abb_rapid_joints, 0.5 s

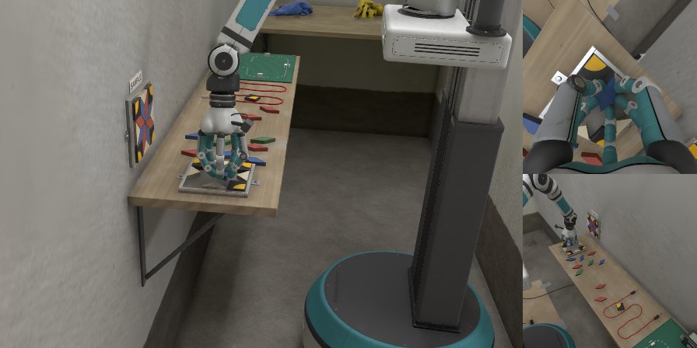R joints -37 60 87 27 29 22, 510 414 43, -4 24 -97, 99 -13 -8, 28, tips 0 -25 147, 23 -7 146, 10 13 146, -14 20 146, -25 -8 146. Torso joints 797. Base. Camera 238 1623 645, 13 -89 -44, -99 -16 4
MoveAbsJ [-37.4,60.1,87.0,27.0,28.8,21.9], vmax, fine, tool0;
g_MoveTo 27.5;
Set_thumb [0.0,-24.6,146.9];
Set_index [22.5,-6.7,146.5];
Set_middle [10.0,13.2,146.3];
Set_ring [-13.8,19.7,145.7];
Set_little [-24.6,-8.1,146.4];
Set_torso [797.0];
Set_base [0.0,0.0,0.0];

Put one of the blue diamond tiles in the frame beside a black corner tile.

MoveAbsJ [-37.5,61.3,86.2,27.3,28.3,22.2], vmax, fine, tool0;
g_MoveTo 12.9;
Set_thumb [0.0,-19.8,145.2];
Set_index [18.4,-9.3,145.3];
Set_middle [7.5,9.5,144.3];
Set_ring [-14.6,15.9,144.7];
Set_little [-18.4,-5.3,143.5];
